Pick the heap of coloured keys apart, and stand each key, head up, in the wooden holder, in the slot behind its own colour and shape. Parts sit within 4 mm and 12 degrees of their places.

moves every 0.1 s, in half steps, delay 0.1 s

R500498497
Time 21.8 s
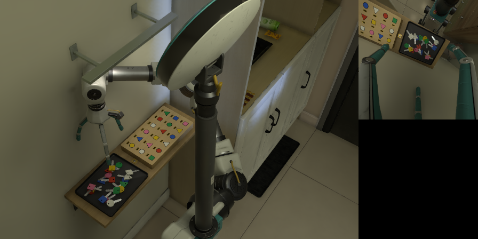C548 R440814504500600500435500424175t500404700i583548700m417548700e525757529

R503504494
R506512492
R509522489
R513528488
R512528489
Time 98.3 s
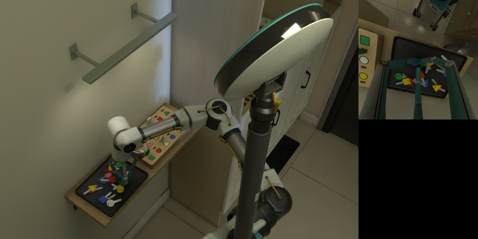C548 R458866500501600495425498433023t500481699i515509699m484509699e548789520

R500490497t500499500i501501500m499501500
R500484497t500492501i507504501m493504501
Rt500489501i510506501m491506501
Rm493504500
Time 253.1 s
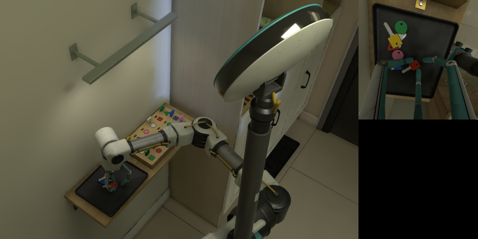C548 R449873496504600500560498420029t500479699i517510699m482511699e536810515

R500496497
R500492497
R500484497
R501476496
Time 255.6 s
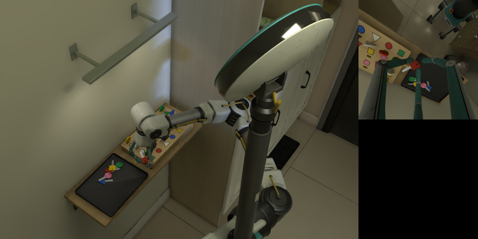C548 R481854513499600502437502422028t500479700i516509699m482511700e570794530

R513570517m502499499
R504546505
R498520499
R500508497503500500500
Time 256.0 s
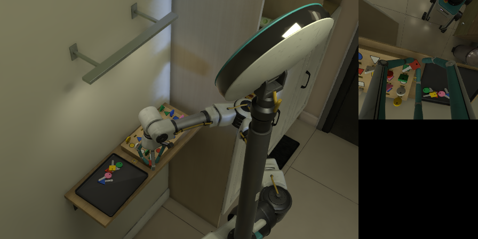C548 R486865517500600502422501438028t500479700i516509699m482511699e575801532

R500506493515500503500
R501506488531500505500
R502506484548500508500e492484497
R501506481558500508500
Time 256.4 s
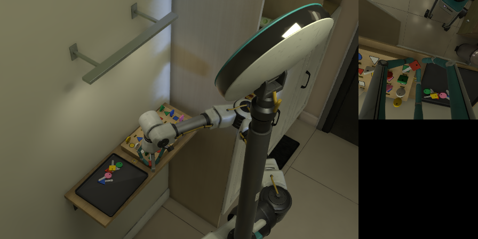C548 R486867517498599513422507438028t500479700i516509699m482512699e575800531

R501508481563500509500
R500510483565500510500
R502512484565500510500e441476482
R502512484562500511500e430452471
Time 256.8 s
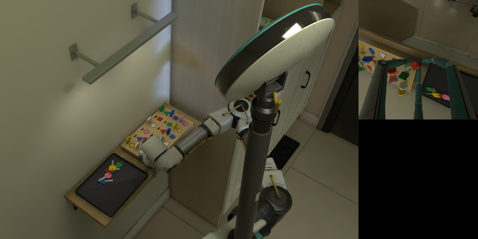C548 R486868517494590543421522443028t500479700i516509699m482512699e569798530

R501510486557498510500e423442463
R500508490550500507500e427446461
R500506493534500505500e447468471
hold
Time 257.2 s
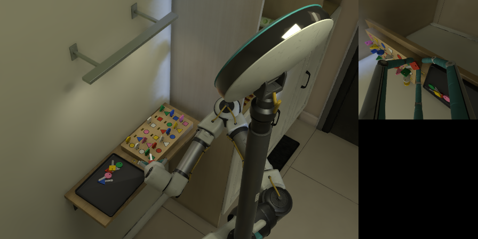C548 R485869517489567573419537454028t500479700i516509699m482512699e554789523

hold
R501500498
hold
hold
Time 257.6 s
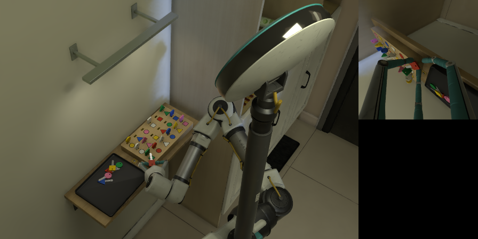C548 R486869517489564576419538456028t500479700i516509699m482512699e553788522

R500494497
R502484497e505468494
R510452497e517434487
R519418501500500503500e540420490
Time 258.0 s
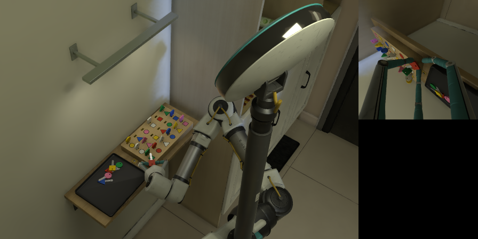C548 R486868517489564576419538456028t500479700i516509699m482512699e553787522

R525400521497508515500
R524402545492518531500
R521416573485534561500
R517430589479546586500
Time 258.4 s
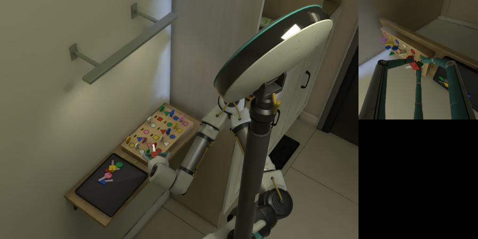C548 R489854520487565575415531458028t500479700i516509699m482512699e563776522

R512446603471554600500
R509458613466556604500
R505470622463556602500
R503478624461554598500
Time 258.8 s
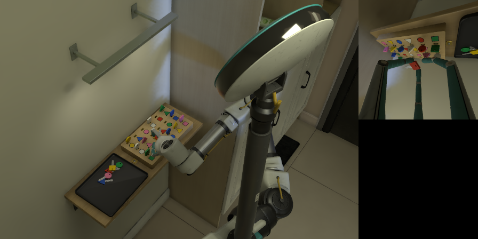C548 R490845537473566571404477485028t500479700i516509699m482512699e588783530

R499486626456552594500
R498494628453552592500e607576496
R497502626445552591500e590572492
R498508625441552591500e578562488
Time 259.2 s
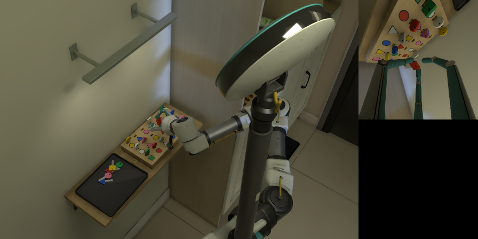C548 R489842561457564564438427531028t500479700i516509699m482512699e611800531

R496516616435552591500e567560487
R497522609431552591500
R498528590423550588500
R498530573424546580500
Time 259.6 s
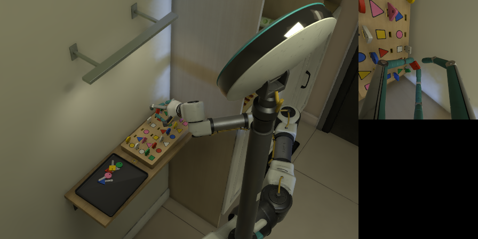C548 R487845580442560555495430571028t500479700i516509699m482512699e620810529

R498530546441534561500
R499530524464522538500
R500524507484510518500
R500514500
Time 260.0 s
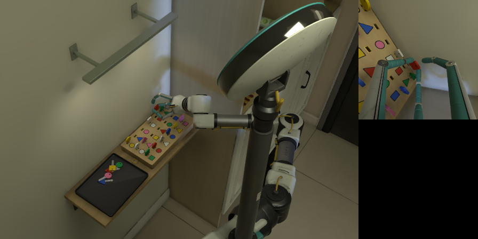C548 R487850588433556548527459587028t500479700i516509699m482512699e623816528

hold
R500500497
hold
hold
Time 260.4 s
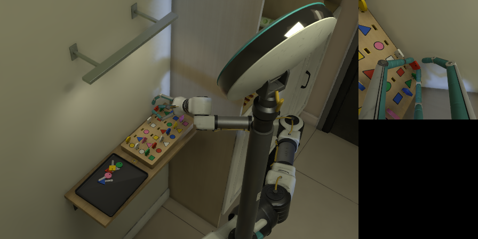C548 R487852589432555548530462587028t500479700i516509699m482512699e624817528

hold
R498498496503500502500t500503499i499499500m502496500
R498500493505498504500
R499508494i499499500
R499516494m503496499e503504500
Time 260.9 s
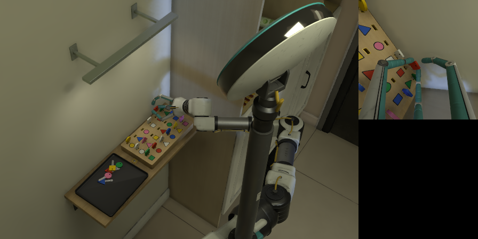C548 R486852588431554548530461587027t500479699i515509699m481511700e624818528

R500516497
R500512497
R500510497
R501514496
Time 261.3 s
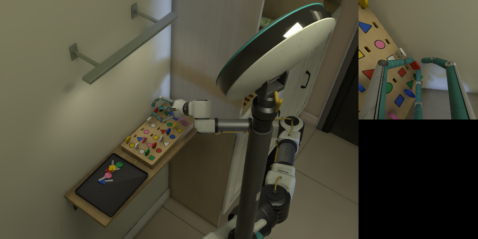C548 R486855588431553548530460587026t500479699i515508699m482511700e624819528

R497514498498500493500
R496514499492500487500
R496508499489500485500
R497506498487500483500
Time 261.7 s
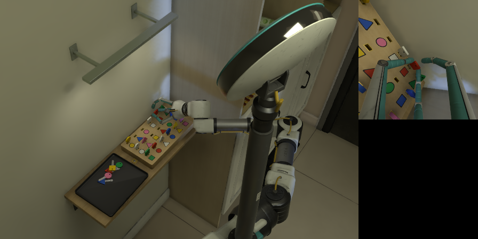C548 R486859589434558547528462588026t500479699i515508699m482511700e622818528

R498500496491500488500
hold
R500498497498500496500
hold
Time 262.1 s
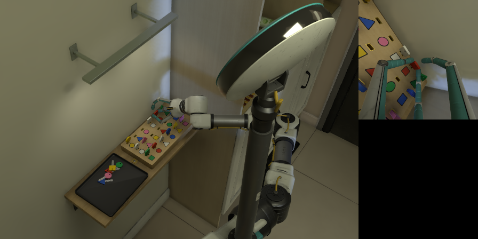C548 R486859588436563544526464590026t500479699i515508699m482511700e620816529

hold
hold
Rt500501500m502498499
R501494496t500501500m501500500
R502492494t500499500i501501500m499500500
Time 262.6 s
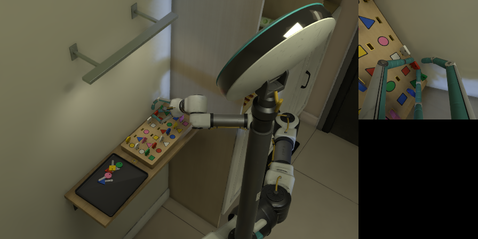C548 R486860589437564544526464590027t500479699i515508699m482512700e619815529

R506486492501498498500t500498500i502501500m498501500
R507472483506492492500t500497500i503502500m497501500
R506460472514482481500t500497500i503502500m497501500
R488454449528458456500i505503501e471448509
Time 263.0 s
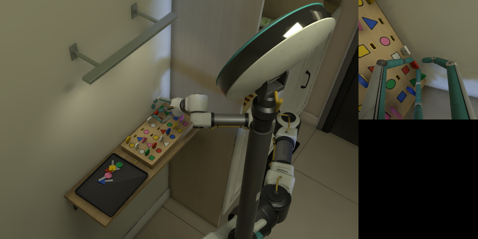C548 R487856587438565543520460589033t500476700i518510699m479513700e620813529

R467456426541436434500e437430515
R445460403545420422500t500499500e408418517
R433468389542416422500i502501500
R428476382535418429500
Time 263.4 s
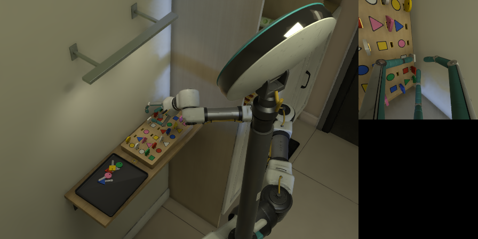C548 R482851575448576538474443578038t500475700i521512700m478513700e612804531

R426482381530422435500
R425490383525422442500
R423492382521422444500e373444487
R422498383517422446500e369448476
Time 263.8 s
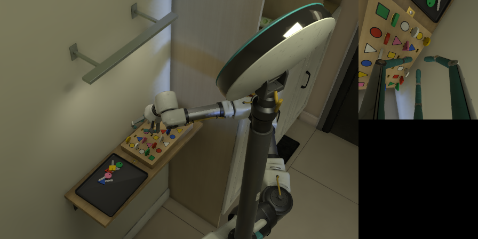C548 R470850555463587532424451543039t500474700i522513699m478513700e591793532

R420502382513420448500e365454468
R420510382511418448500e362470461
R421514385507412450500e363480454
R421524388503404448500
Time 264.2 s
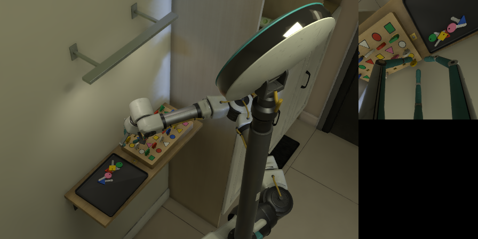C548 R458851535478594525403477498039t500474700i522513699m478513700e568785527

R423536392501398448500
R431556405496404455500
R444570421494420464500
R465564450495448476500
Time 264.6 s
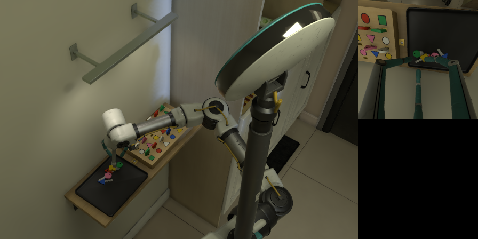C548 R446859517494598516416504445039t500474700i523513699m478513700e544786517

R485546474
R497524490500490497500
hold
R501504498
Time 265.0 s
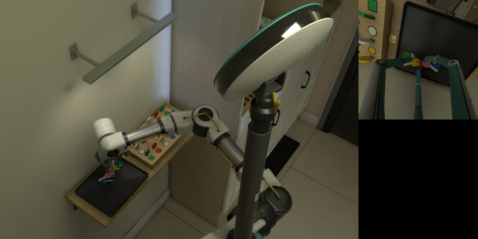C548 R443867513499599514427509432039t500474700i522513699m478513700e536791513

hold
hold
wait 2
R499506494e497498498
R499514494
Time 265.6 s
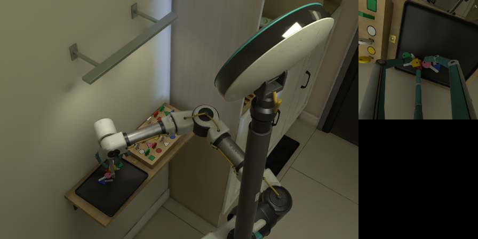C548 R444867513499599514427509432039t500474700i522513699m478513700e536791513

R499520494
R501520496
R501518496
R500512497t500503500i498499500m503498500
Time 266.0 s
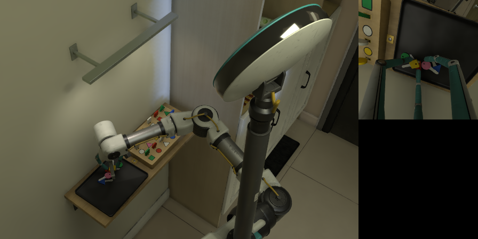C548 R443870512499599514427509432039t500474700i522513699m478513700e536792513

R498506499t500509500i493496500m505497500
R500502500t500510500i491495500m505497500
Rt500505500i496498500m500499500
Rt500502499m502498499
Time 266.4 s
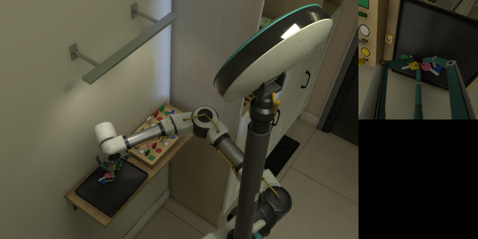C548 R443871512498599514427509432027t500481700i515509699m481512700e536793514

Rt500502499i500500499m503497499
hold
R500498497
R500494497
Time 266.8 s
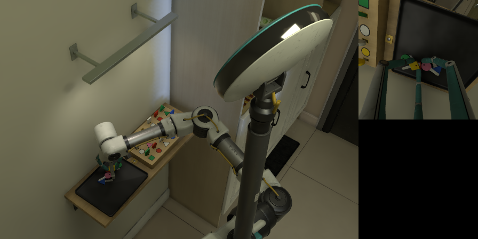C548 R443872513498599514427509432027t500481699i515509699m481512700e536793514

R500486497
R500476497
R501468496
R501464496
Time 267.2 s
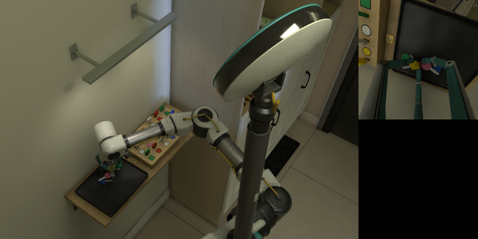C548 R443870513499599514427509432027t500481700i515509699m481513700e536792513

R501468498
R501474498
hold
R500490497
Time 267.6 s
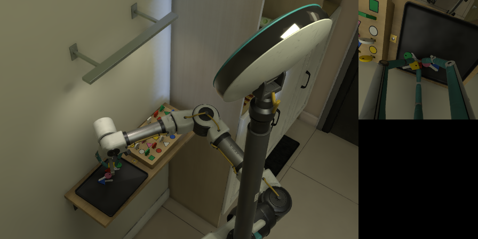C548 R443865513499599514427509432027t500481700i515509699m481513700e536790513

hold
hold
hold
R512490497504502501500
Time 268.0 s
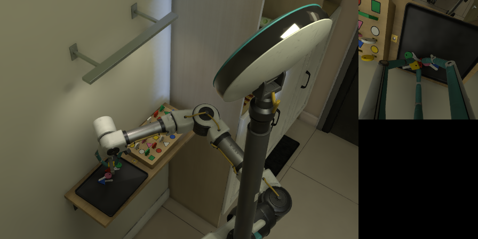C548 R443864513499599514427509432027t500481700i515509699m481513700e536790513

R530478497506502502500
R561462498509504502500e556468529
R586452498510506503500
R604450500512506504500
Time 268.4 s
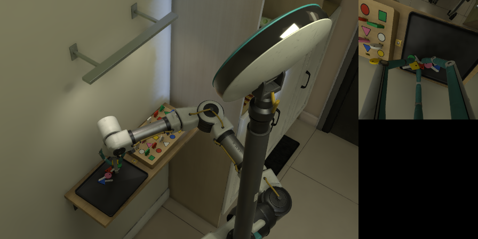C548 R449860513498598518426510433027t500481700i515509699m481513700e540787515

R614454500512506504500
R619462500510506503500e606466535
R620476501512506501500e606472531
R614504504512506501500
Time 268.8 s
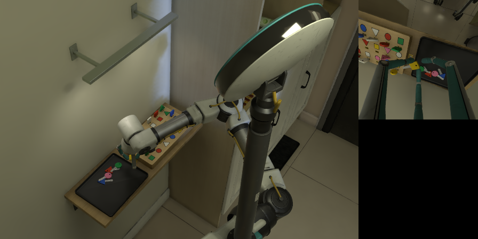C548 R469853514496597525424513437027t500481700i515509699m481513700e557780522

R602532506513506502500
R571564508
R540580507m502496499
R514570505
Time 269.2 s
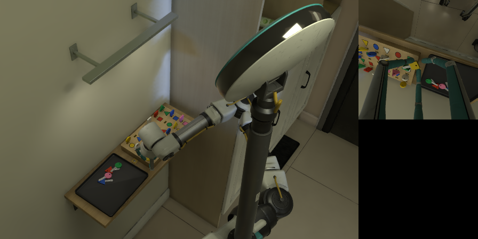C548 R484859516495595531422515440027t500481700i515509698m481513700e572780527

R503546502
hold
R501508496
hold
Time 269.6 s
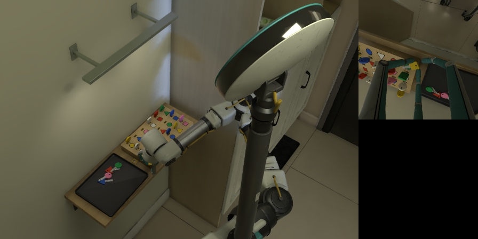C548 R486867517495595531421516440027t500481700i515509699m480512700e573786528

hold
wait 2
R498496499
R500490500500506503500
R501478506503530522500e529494504
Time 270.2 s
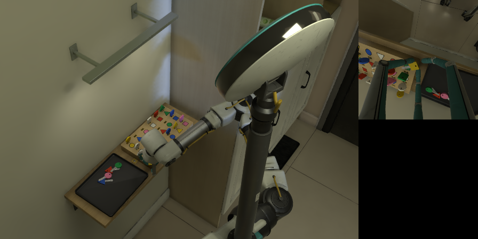C548 R486867517495595531421516440027t500481700i515509699m480512700e573786528

R503466512507558545500
R504456528505580564500
R504452542502590576500
R502450561496592584500
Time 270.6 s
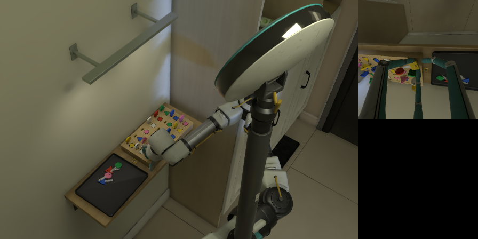C548 R485862521483591538405495470027t500481700i515509699m480512700e579786529

R501448573491590587500m504498499
R500448582483586591500e605560510
R499450589479582593500e601566505
R499458593472578596500m503496499e600572499
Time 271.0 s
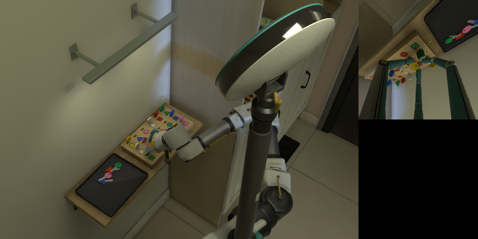C548 R484853534461579547418447521027t500481700i515509699m481513700e595794532

R499464593468574598500e598580495
R499476586461568600500e593588489
R499486579457562602500e586594484
R500504567453554602500e581598478
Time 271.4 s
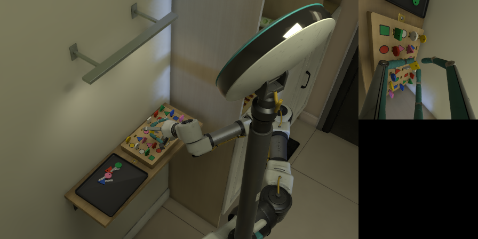C548 R482846550442562554474424560027t500481700i515509699m481512700e610806532

R501520553452546596500e571598475
R502532534466530570500e551576478
R500538517
R498528506
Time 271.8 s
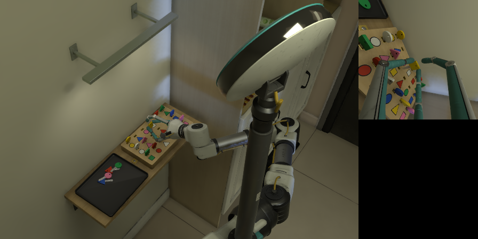C548 R482849560430543557526441577027t500481700i515509699m481512700e621821528

R498518499499500504500
R498506496
hold
hold
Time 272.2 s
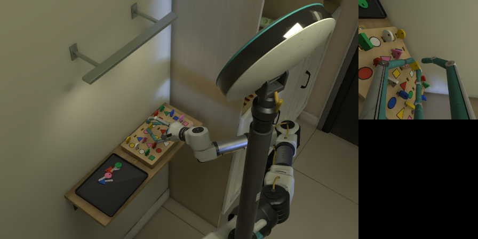C548 R481852560429541557529443577027t500481700i515509699m481512700e623825527

hold
R500498497
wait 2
R500496497497504500500t500504499i498499500m503495499
R501498496493506500500
R499506494
R498514496497504500500
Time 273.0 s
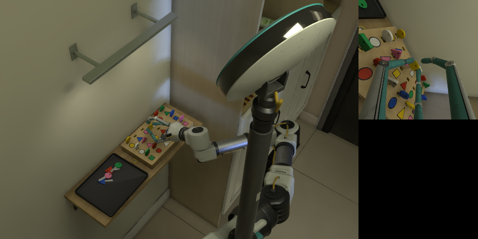C548 R482852560430542557530445578025t500481700i513508698m481512700e622825528

R501516496
R504510495
R506504492500502500500
R508504493497502498500
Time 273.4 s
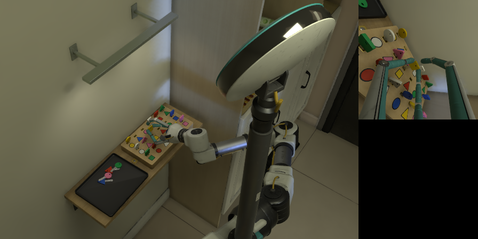C548 R482854560431543558532446578025t500481700i513508698m481512700e622826528

R504504495491504488500
R500506497486504482500
R495506496482504474500
R494506498482504474500
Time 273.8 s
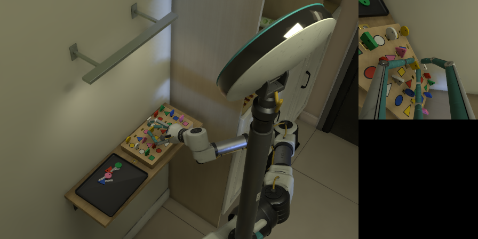C548 R483856560435550557530448580025t500481700i513508698m481512700e619824529

R494506498484502478500
R497506498487502483500
hold
R500498497496502495500
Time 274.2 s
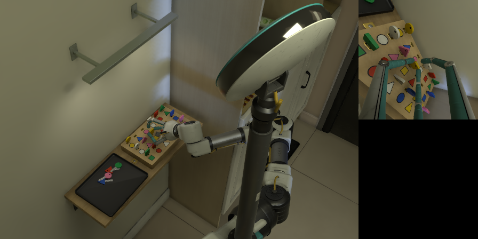C548 R482859560442562553525452584025t500481700i513508698m481512700e615820530

hold
hold
hold
Rt500503499m503497499e506492499
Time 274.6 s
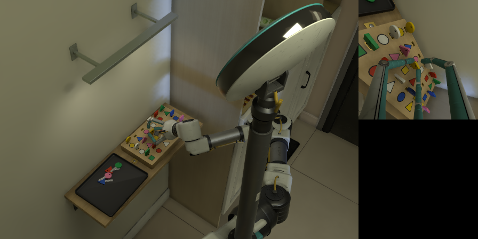C548 R482859560444564552525453585025t500481700i513508698m481512700e613820531

R502496497t500501500m501499500
R505492496t500499500m499500500
R508486493501498498500t500498500i501501500m499500500
R508472486502492491500t500498500i502501500m498501500
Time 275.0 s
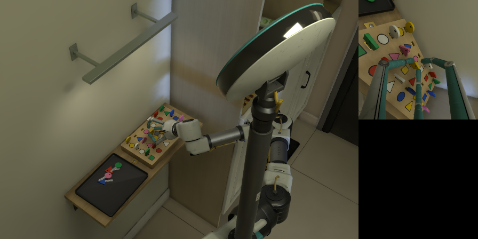C548 R483859560444564552525453585026t500480700i513508698m480513700e614818531

R502460477500482480500t500498500i503502500m498501500
R476458455498460462500t500496500i506503500m497502500
R446464435497440446500t500498500i505503501m499500500
R419478418495428442500t500495500i507504501m498501500
